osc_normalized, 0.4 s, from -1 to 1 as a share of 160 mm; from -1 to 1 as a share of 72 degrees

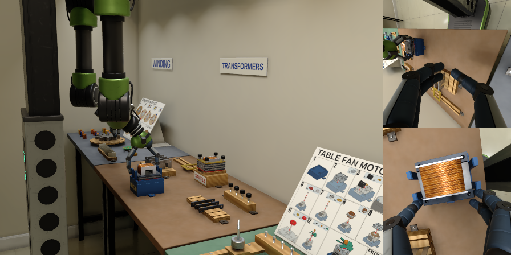R 266 40 904, 0 -26 -96, -99 10 -3, 93, tips 0 -56 145, 12 58 146, -12 51 147. L 245 404 991, 0 -65 -76, 0 76 -65, 13, tips 0 16 146, 12 -14 147, -12 -14 146. Base. Camera -216 -1375 1340, 44 88 -17, 90 -44 2

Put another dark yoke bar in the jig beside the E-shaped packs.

[0.001, 0.049, 0.114, 0.009, 0.000, -0.010, -0.68, 0.000, -0.031, 0.001, 0.000, 0.005, 0.001, 0.000, 0.039, 0.000, 0.000, 0.000, 0.000, 0.000, 0.000, 0.000, 0.80, 0.000, 0.000, 0.000, 0.000, 0.000, 0.000, 0.000, 0.000, 0.000, 0.000, 0.000, 0.000]
